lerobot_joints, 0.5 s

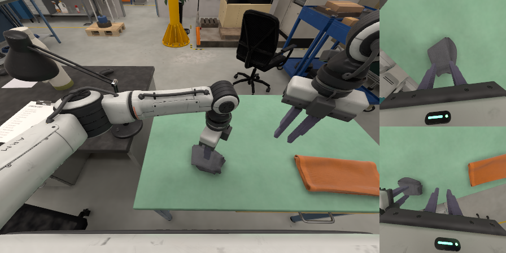R joints 112 65 -104 120 -78 91 -97, 380 -281 367, 0 0 -100, -48 -88 0, 26. L joints 75 0 -87 84 75 -92 145, 401 -77 233, 0 0 -100, 88 -48 0, 43. Torso joints 395. Base. Head 0 52. Camera 146 0 704, 62 0 -78, 0 -100 0
{"right_j1.pos": 112.5, "right_j2.pos": 64.8, "right_j3.pos": -104.2, "right_j4.pos": 120.3, "right_j5.pos": -78.5, "right_j6.pos": 90.8, "right_j7.pos": -96.9, "right_grip.pos": 20, "left_j1.pos": 75.5, "left_j2.pos": -0.5, "left_j3.pos": -87.0, "left_j4.pos": 84.2, "left_j5.pos": 75.0, "left_j6.pos": -91.8, "left_j7.pos": 145.4, "left_grip.pos": 34, "t1.pos": 395.0, "forward.pos": 0.0, "left.pos": 0.0, "turn_left.pos": 0.0, "pan.pos": -0.1, "tilt.pos": 51.5}

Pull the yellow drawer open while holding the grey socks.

{"right_j1.pos": 112.5, "right_j2.pos": 64.8, "right_j3.pos": -104.2, "right_j4.pos": 120.3, "right_j5.pos": -78.5, "right_j6.pos": 90.8, "right_j7.pos": -96.9, "right_grip.pos": 20, "left_j1.pos": 76.2, "left_j2.pos": 2.6, "left_j3.pos": -85.9, "left_j4.pos": 84.3, "left_j5.pos": 75.9, "left_j6.pos": -92.4, "left_j7.pos": 142.1, "left_grip.pos": 96, "t1.pos": 395.0, "forward.pos": -0.2, "left.pos": 0.0, "turn_left.pos": 0.0, "pan.pos": -0.2, "tilt.pos": 51.5}
